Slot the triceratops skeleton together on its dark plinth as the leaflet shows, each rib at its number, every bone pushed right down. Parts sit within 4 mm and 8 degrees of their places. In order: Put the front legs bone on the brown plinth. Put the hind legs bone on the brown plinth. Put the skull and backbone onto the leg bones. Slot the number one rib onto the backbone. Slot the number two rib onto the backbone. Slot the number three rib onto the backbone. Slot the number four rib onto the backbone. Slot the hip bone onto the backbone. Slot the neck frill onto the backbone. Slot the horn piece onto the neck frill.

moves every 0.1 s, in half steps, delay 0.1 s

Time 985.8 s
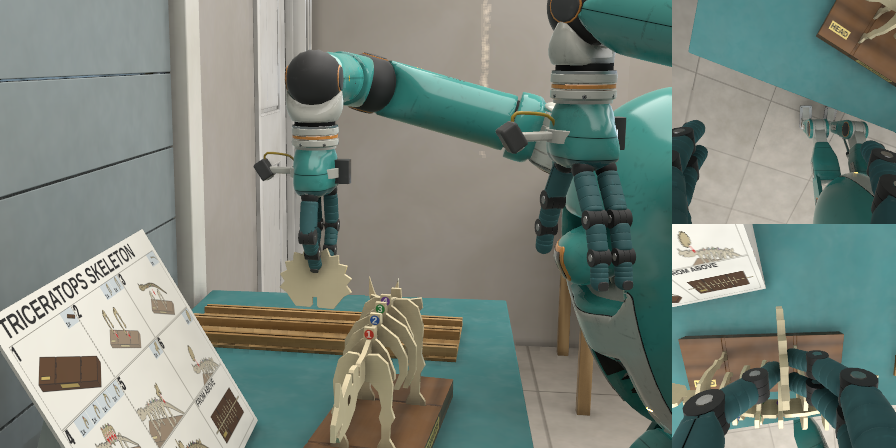C511 R495564532500600503525497597000t500491645i512508646m488508647e513510600 L558548460501600500482500598126t500575645i512426647m488426647e608509409

R525464398500502500500
R525466398500502500500
R525470398500502500500
R525482400501502502500
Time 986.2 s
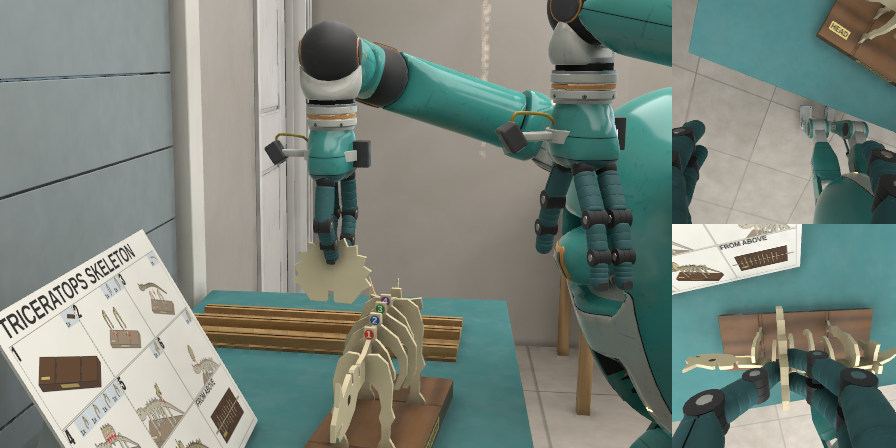C511 R500556510501600503527497596000t500491645i512508646m488508647e518507577 L558548460501600500482500598126t500575645i512426647m488426647e608509409

R521520417501502502500t500522488i500482491m500480490
R515556438
R507562467
R502550489
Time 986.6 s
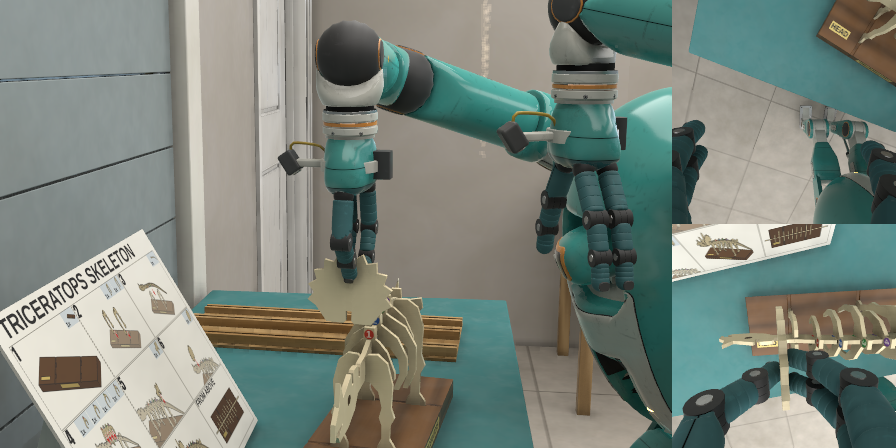C511 R504562493501600504528496596000t500491645i512508646m488508647e522512563 L558548460501600500482500598126t500575645i512426647m488426647e608509409

R500530500
hold
hold
hold
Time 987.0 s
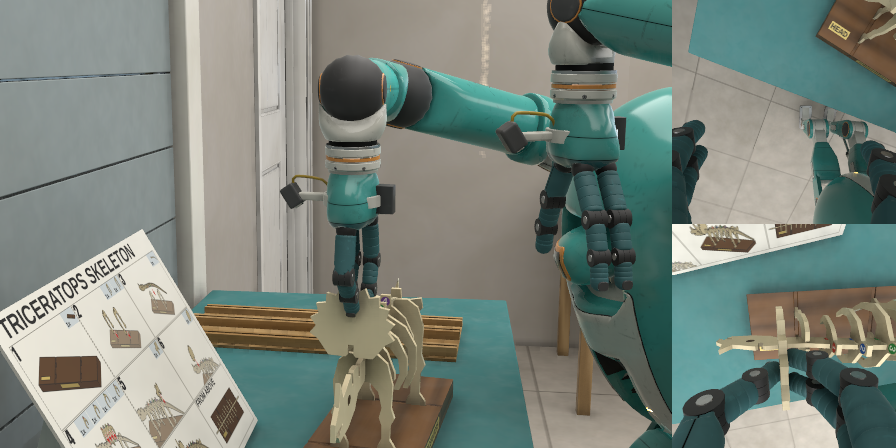C511 R504567493501600504528496596000t500491645i512508646m488508647e522514563 L558548460501600500482500598126t500575645i512426647m488426647e608509409

R502502499501500497500
R504506500503500497500
R506510500503498497500
R504512500503498497500
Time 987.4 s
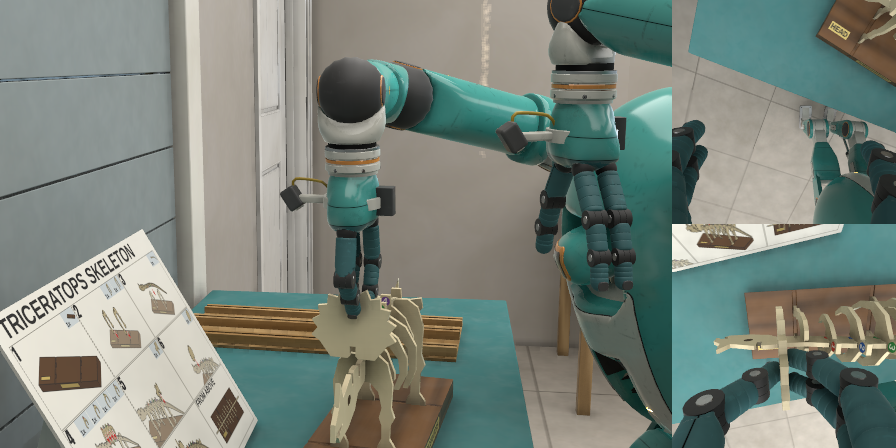C511 R505569493502600505527494596000t500491645i512508646m488508647e522515562 L558548460501600500482500598126t500575645i512426647m488426647e608509409

R502514499
R502516499
R500520500
R500524500
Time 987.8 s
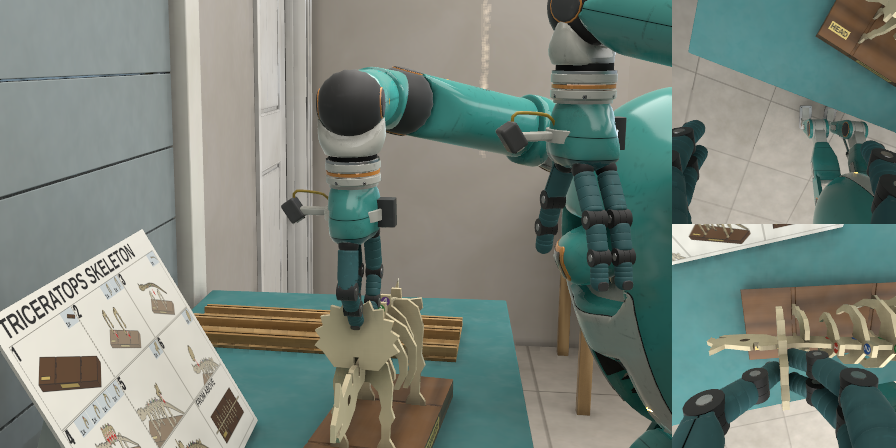C511 R505572493503600506527493596000t500491645i512508646m488508647e522517562 L558548460501600500482500598126t500575645i512426647m488426647e608509409

R500528500
R500526500
R500514500
R500504500
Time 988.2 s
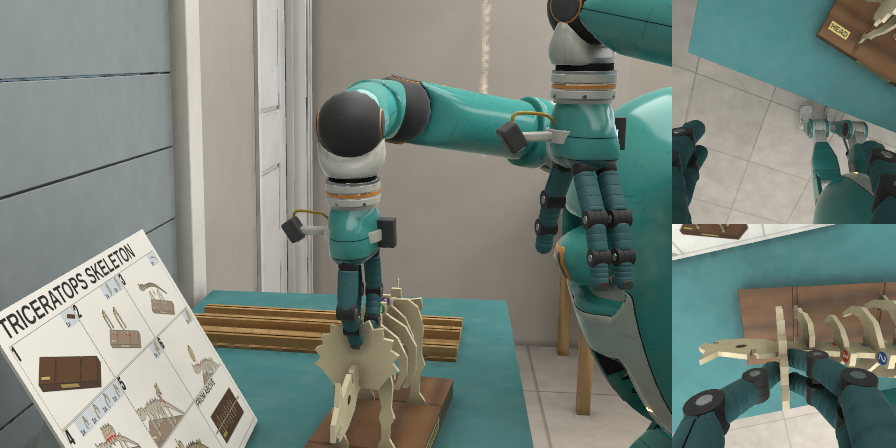C511 R506577493503600506527493596000t500491645i512508646m488508647e521519562 L558548460501600500482500598126t500575645i512426647m488426647e608509409

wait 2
Rt500511495i500490496m500489495
R500498500t500500501i500499500m500499500
Rt500498500i500501500m500501500
R500498500t500498500i500503500m500503500
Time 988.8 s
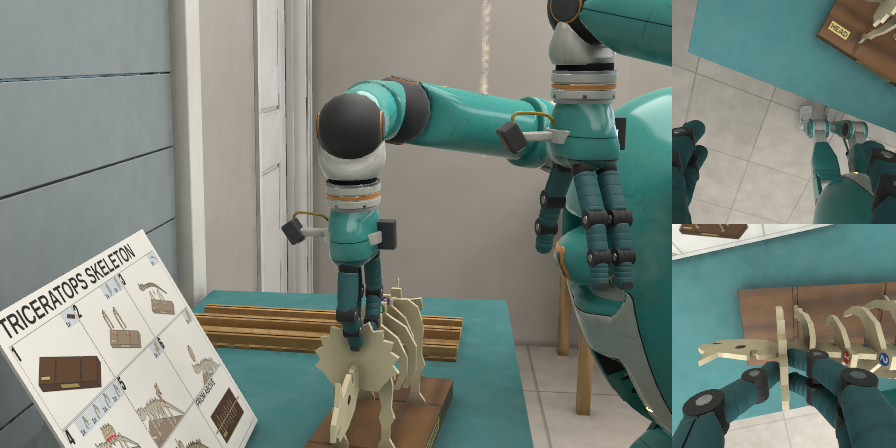C511 R506577493503600506527493596002t500489646i512509647m488508647e521519562 L558548460501600500482500598126t500575645i512426647m488426647e608509409

R498498501t500497499i500504499m500504499
R498494501t500492499i500509499m500510499
R500476500t500484500i500516500m500517500
R501456502t500477500i500522500m500522500
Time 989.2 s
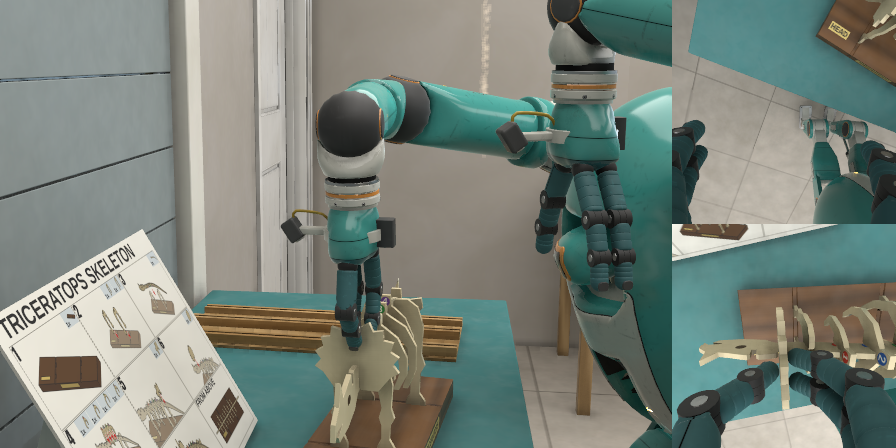C511 R505576493503600506527493596013t500484645i512514646m488514646e521518562 L558548460501600500482500598126t500575645i512426647m488426647e608509409

R501438508500504500500t500476500i500525500m500524500
R502434523500508500500t500483500i500518500e500454522
R507454557501518502500
R510482591501528502500m500505500
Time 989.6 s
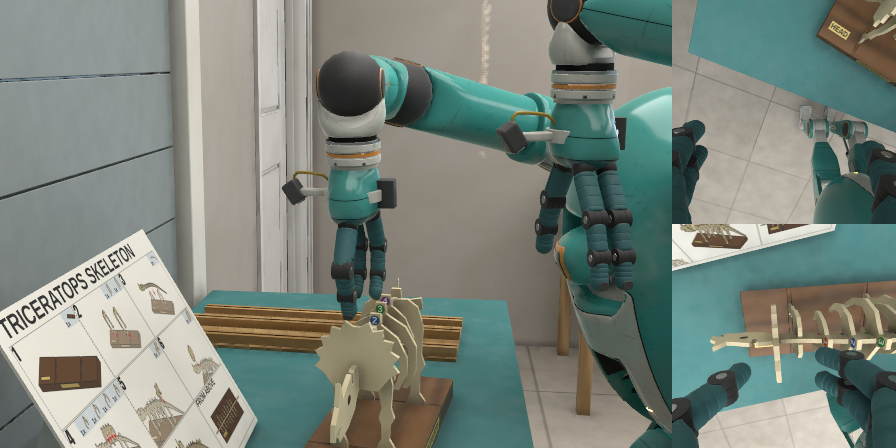C511 R506563497503600506531494595062t500459645i512539647m488538647e520509569 L558548460501600501482500598126t500575645i512426647m488426647e608509409

R510506608500532500500
R511516610500532500500
R513520611502534499500
R513520611502534499500
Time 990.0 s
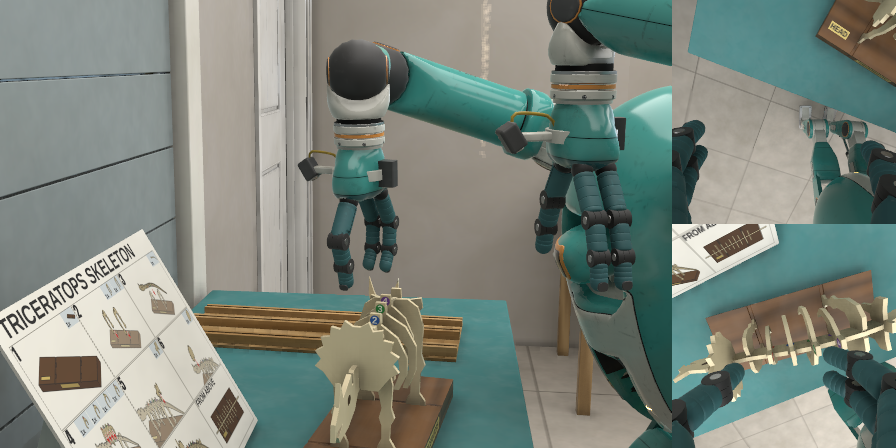C511 R508564520502600505553495585066t500457645i512541647m488541647e514507594 L558548460501600501482500598126t500575645i512426647m488426647e608509409

R513520611500534500500
R512520609500534500500
R510520608502532499500
R510520608502532499500e526500606
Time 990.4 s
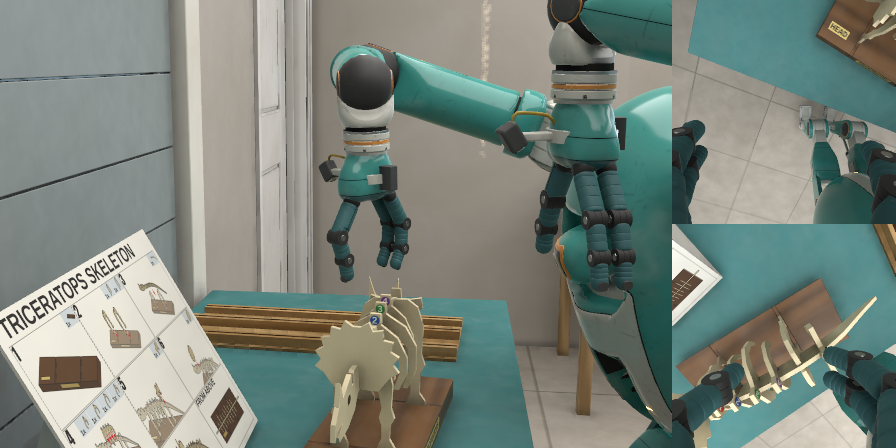C511 R511568544502600503573496568067t500457645i512541647m488541647e515508619 L558548460501600501482500598126t500575645i512426647m488426647e608509409

R512518607500532500500e536498604
R512518607500534500500e544500603
R510518608502534499500
R510518608502532499500
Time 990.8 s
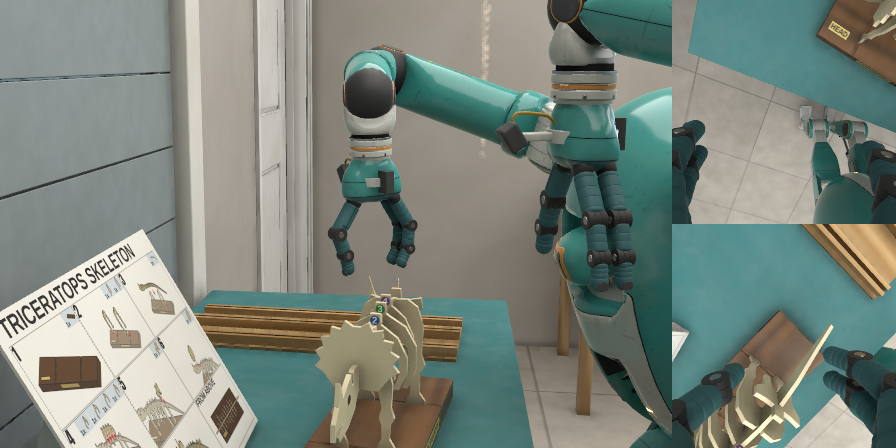C511 R513573568502600502588497548067t500457645i512541647m488541647e525508642 L558548460500600501482500598126t500575645i512426647m488426647e608509409

R512520607501532502500
R512518607501532502500
R510518608500532500500
R510518608500534500500
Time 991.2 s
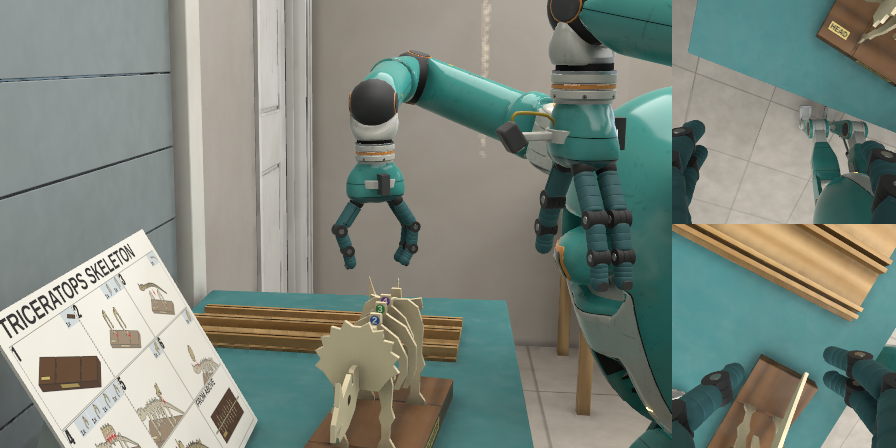C511 R516577592502600502597498525067t500457645i512541647m488541647e542511663 L558548460501600501482500598126t500575645i512426647m488426647e608509409

R512518607502534499500
R510518608502532499500
R510518608500532500500
R510518608501534502500
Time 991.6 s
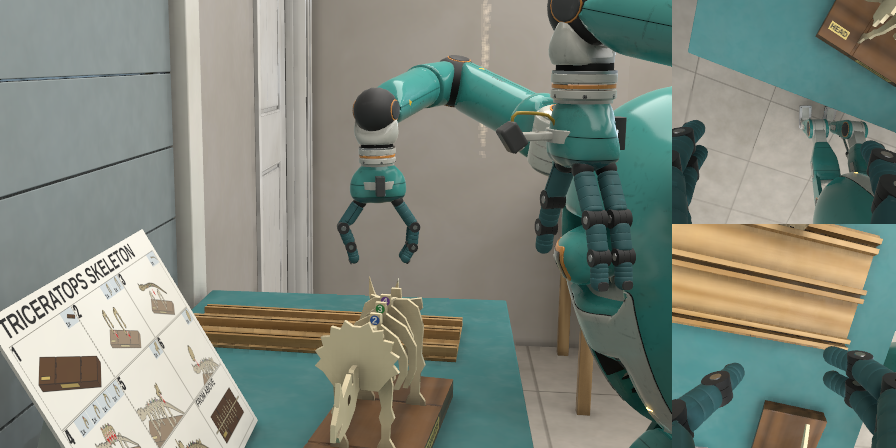C511 R518581616503600501600497499067t500457645i512541647m488541647e564512675 L558548460501600501482500598126t500575645i512426647m488426647e608509409

R510520608501534502500e589504525
R509520606500532500500
R509524600500530500500
R510532593502528499500
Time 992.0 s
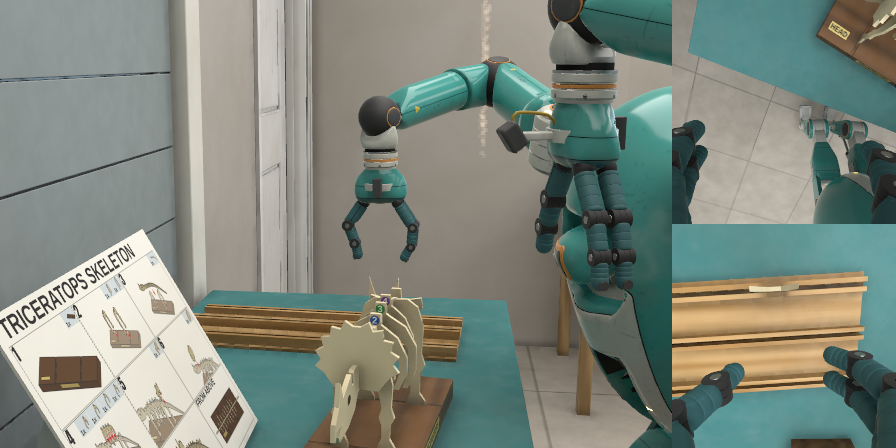C511 R520585639502600499597498474067t500457645i512541647m488541647e582513679 L558548460501600501482500598126t500575645i512426647m488426647e608509409

R507538557503518501500
R502540523
R500528504
R500510500500500500500
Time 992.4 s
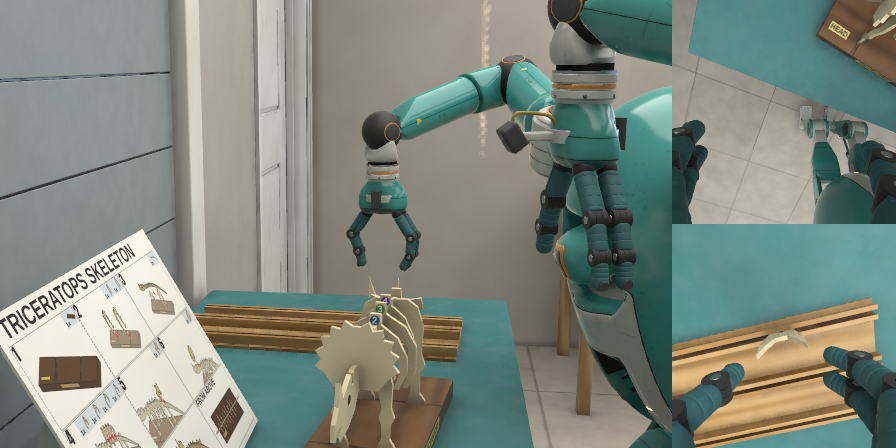C511 R522593650502600500593498464067t500457645i512541647m488541647e585512679 L558548460501600500482500598126t500575645i512426647m488426647e608509409

hold
hold
R497510499
R497524497
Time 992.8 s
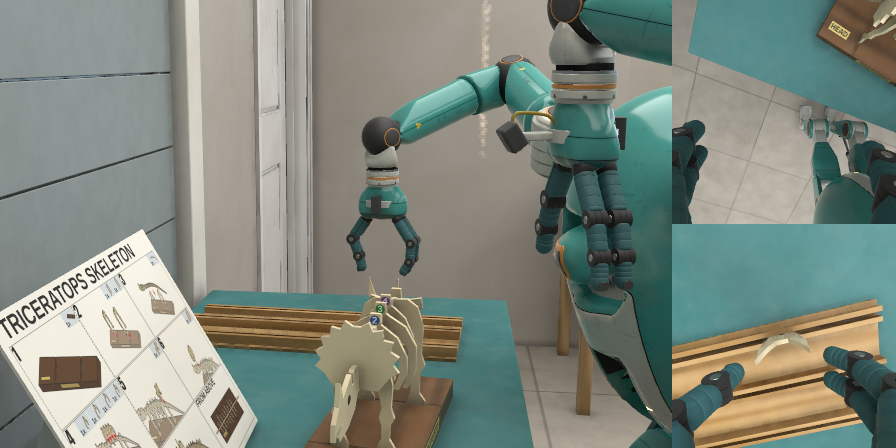C511 R522594650502600500593498464067t500457645i512541647m488541647e584512679 L558548460501600500482500598126t500575645i512426647m488426647e608509409

R497532499
R500532500
R500530500
R500526500
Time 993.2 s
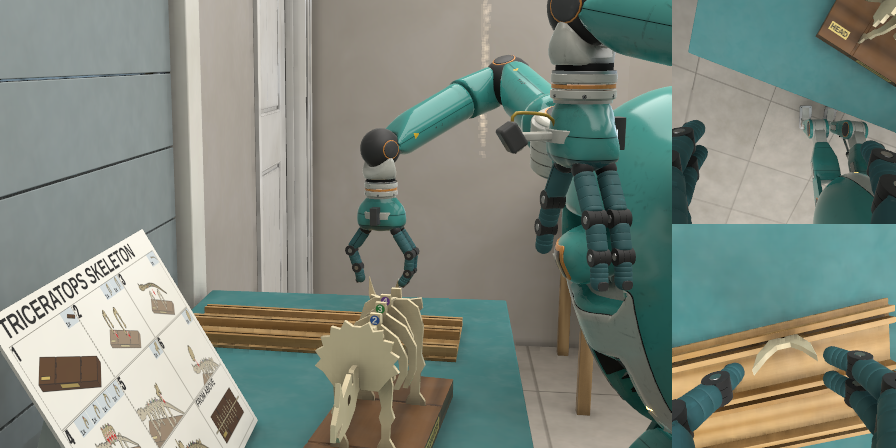C511 R521601649502600500593498464067t500457645i512541647m488541647e581512679 L558548460501600500482500598126t500575645i512426647m488426647e608509409

R500516500
R502504499
hold
hold
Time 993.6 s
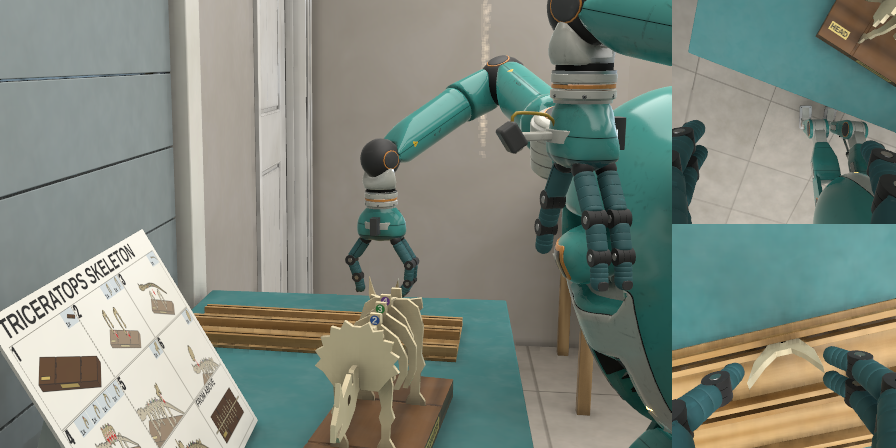C511 R521604649502600500593498464067t500457645i512541647m488541647e580512679 L558548460501600500482500598126t500575645i512426647m488426647e608509409

Rt500510500i500490500
Ri500488500
Rt500509500
hold
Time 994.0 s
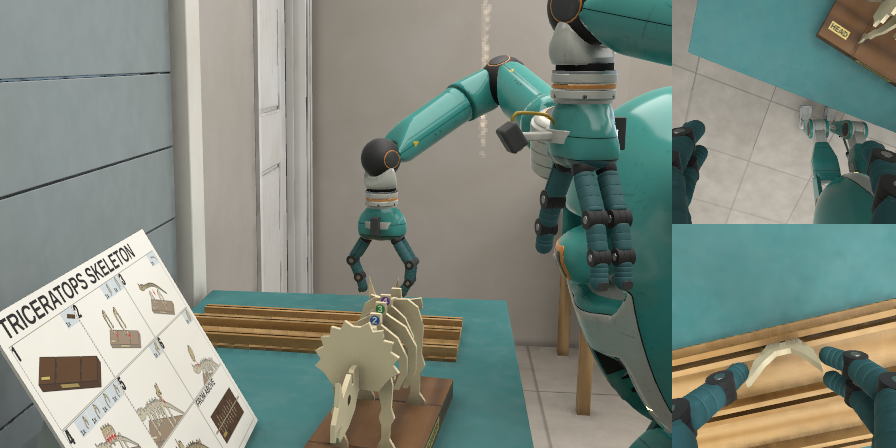C511 R521604649502600500593498464056t500465646i512534647m488541647e580512679 L558548460501600500482500598126t500575645i512426647m488426647e608509409

Rt500506500i500492500
Rt500508499i500489499
Rt500511499i500486498
Rt500512498i500483497
Rt500513497i500483496
Rt500514497
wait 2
R500480500
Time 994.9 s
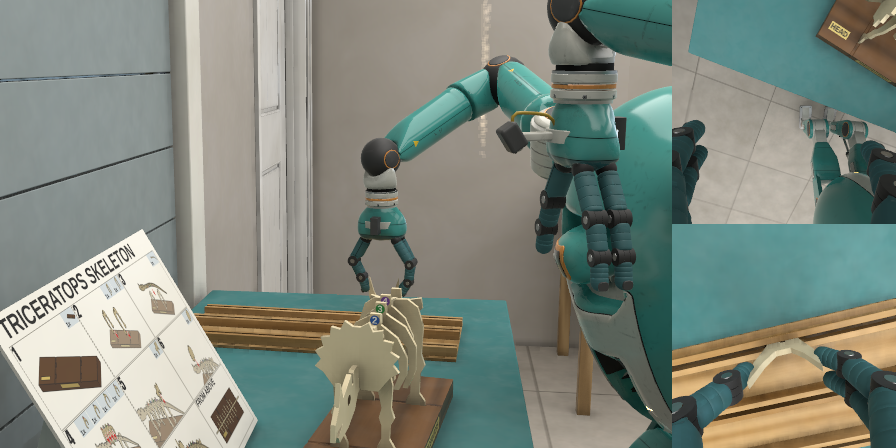C511 R521604649502600500593498464053t500467646i512533647m488541647e580512679 L558548460501600500482500598126t500575645i512426647m488426647e608509409

R499458498e520504503
R499440492e520506503
R496430480
R492434452
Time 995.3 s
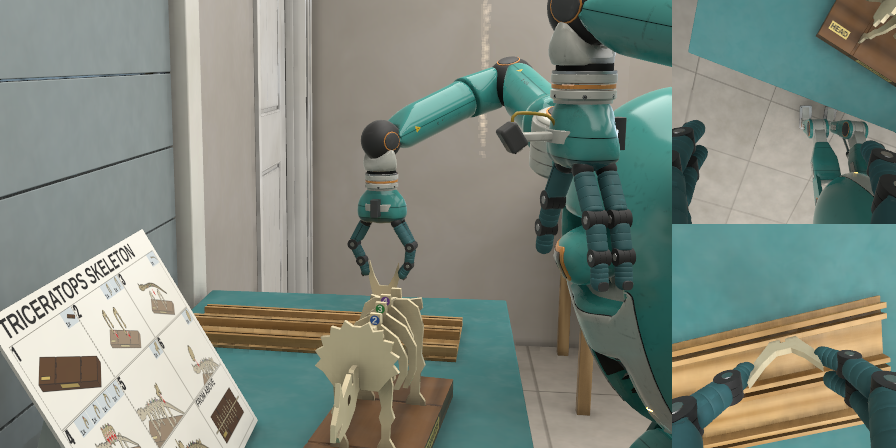C511 R521591647502600500593498464053t500467646i512533647m488541647e584513679 L558548460500600500482500598126t500575645i512426647m488426647e608509409

R491446422499502498500
R489458406
R489466399
R489470399500502500500
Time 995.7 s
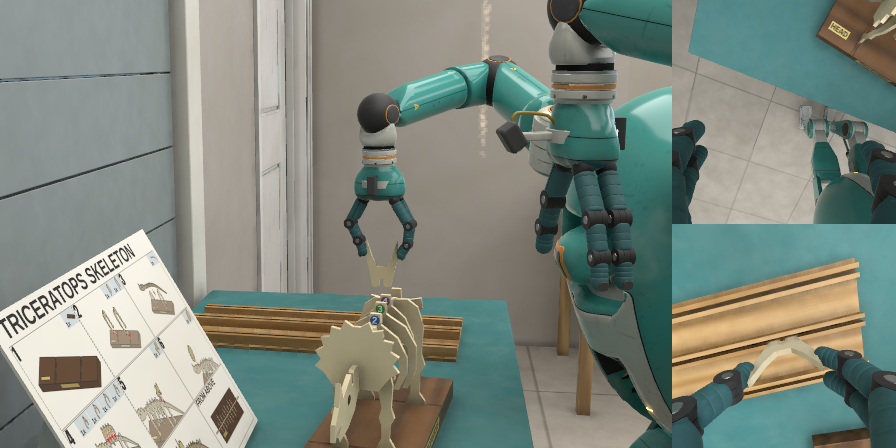C511 R519581628502600500593498463053t500467646i512533647m488541647e572512677 L558548460501600500482500598126t500575645i512426647m488426647e608509409

R489472401
R489472399
R487470400499502498500
R489470399e412486446
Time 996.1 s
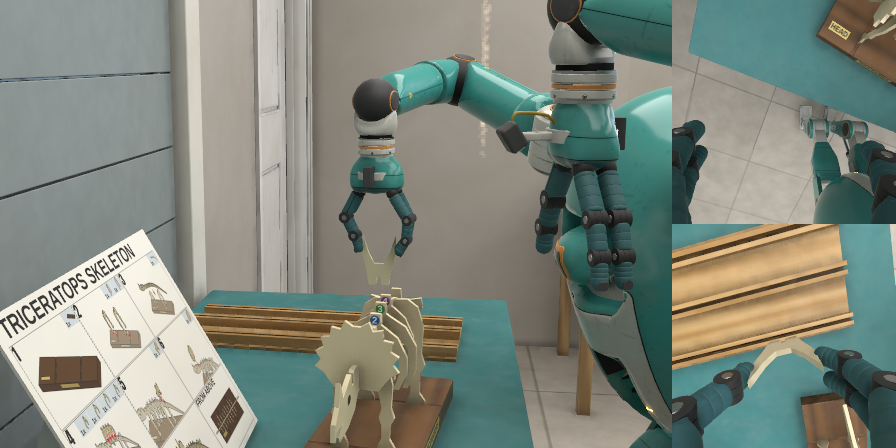C511 R516575606502600500592498462053t500467646i512533647m488541647e553512670 L558548460501600500482500598126t500575645i512426647m488426647e608509409

R489472399e418480440
R489470399498502501500
R489470401
R487472402
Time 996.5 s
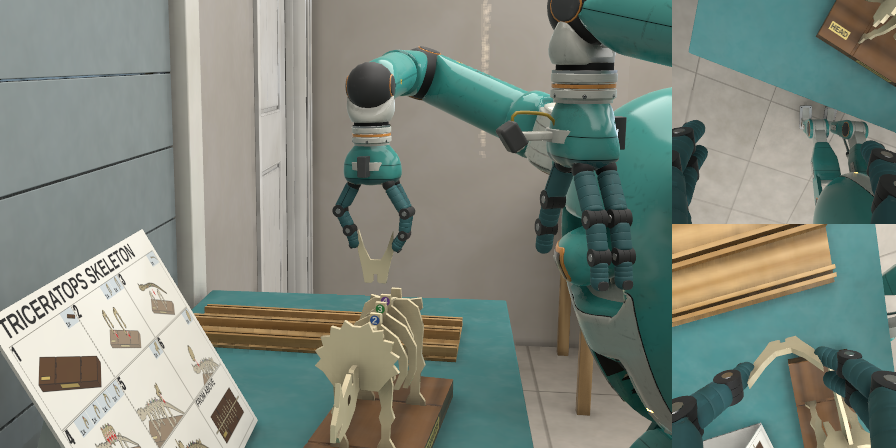C511 R514568584502600500592498461053t500467646i512533647m488541647e535508655 L558548460501600500482500598126t500575645i512426647m488426647e608510409

R487472400500502500500
R489470399
R489470399498502501500e457478412
R489470399e464478409
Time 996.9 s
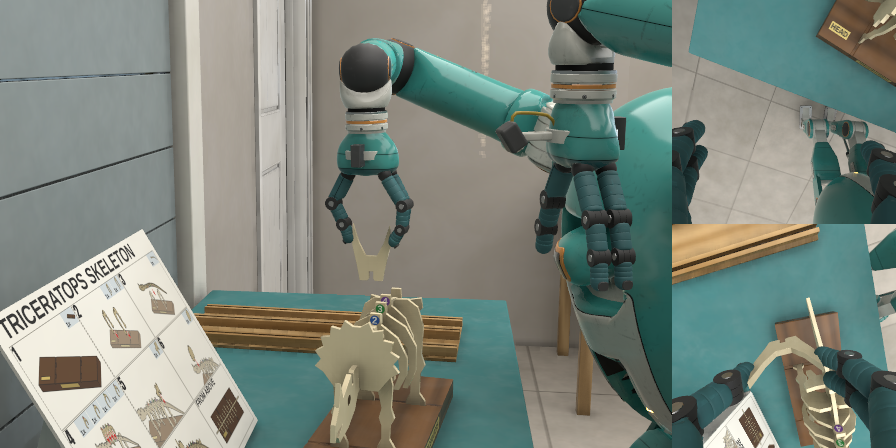C511 R511562561502600500591498459053t500467646i512533647m488541647e523504635 L558548460501600500482500598126t500575645i512426647m488426647e608509409

R489470399500502500500e471478404
R487472402500502500500
R487472400
R489472399498502501500
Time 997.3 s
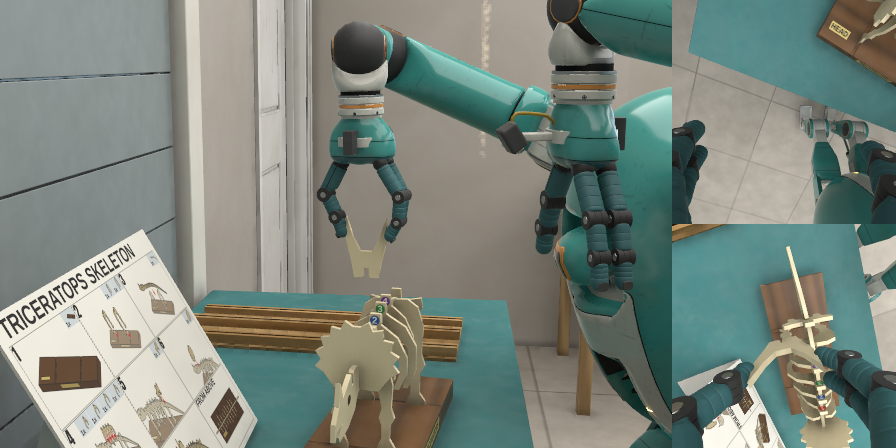C511 R508555539503600500591497458053t500467646i512533647m488541647e517500613 L558548460501600500482500598126t500575645i512426647m488426647e608509409

R489470401
R489470399
R489470399
R489470399499502503500
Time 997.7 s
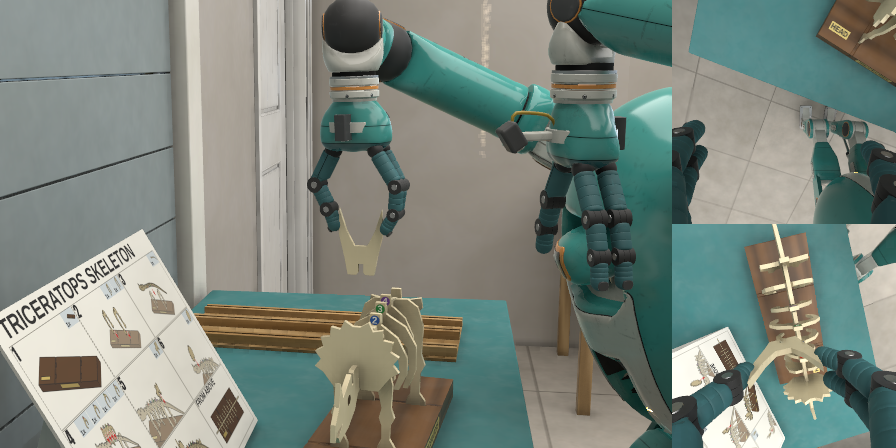C511 R506548517503600500590497457053t500467646i512533647m488541647e518498590 L558548460501600500482500598126t500575645i512426647m488426647e608509409

R487472400
R487478402498502501500
R487484406
R489514416499502503500
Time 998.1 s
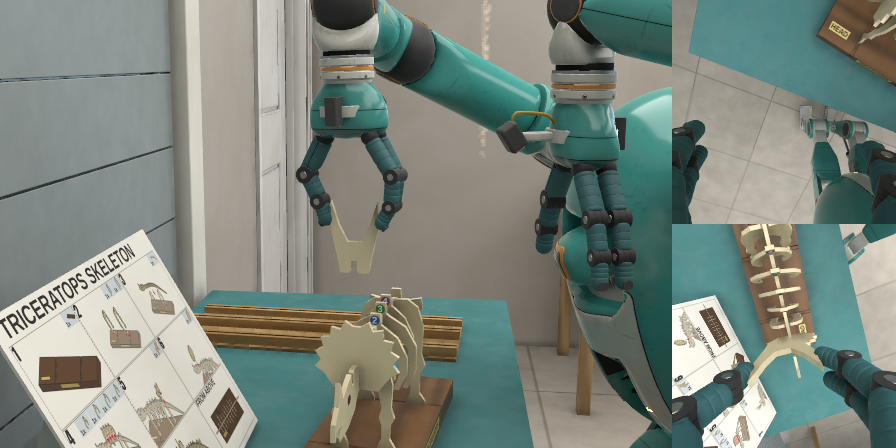C511 R503543495504600499590497456053t500467646i512533647m488541647e526500565 L558548460501600500482500598126t500575645i512426647m488426647e608509409

R491550428
R492578452
R496590478
R499580496
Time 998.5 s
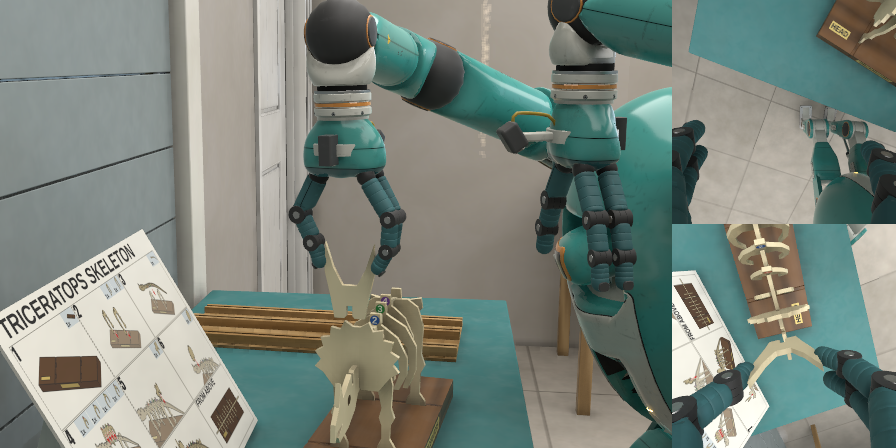C511 R502558484503600500590498456053t500467646i512533647m488541647e530509553 L558548460501600500482500598126t500575645i512426647m488426647e608509409

R499556503
R498530501
hold
R502502499
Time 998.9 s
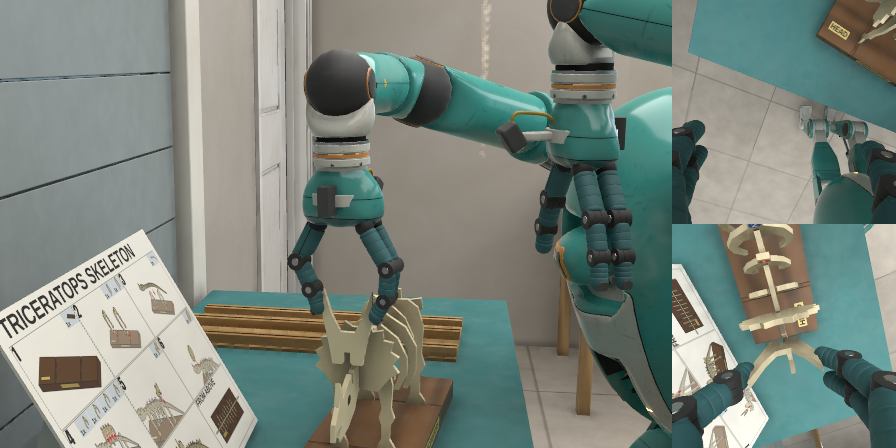C511 R502566484502600499590498456053t500467646i512533647m488541647e527513555 L558548460501600500482500598126t500575645i512426647m488426647e608509409

hold
hold
R500506500
R503512501501502497500
